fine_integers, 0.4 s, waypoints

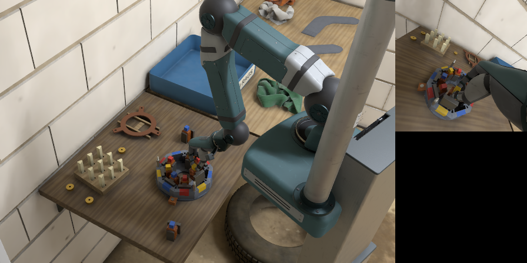R 398 94 124, 0 16 -99, 100 0 0, 4, tips 16 33 125, 16 59 126, 7 45 62. Base. Camera -327 785 1214, 53 -50 -68, -66 -75 5
39776,9389,12398,-21390,-21372,-1642,357,1563,3347,12477,1557,5923,12577,663,4484,6227,0,0,0

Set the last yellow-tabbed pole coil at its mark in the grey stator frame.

39600,9412,12132,-21346,-21392,-1656,75,1723,4655,12094,1784,4495,12047,659,4488,6222,4,0,-6
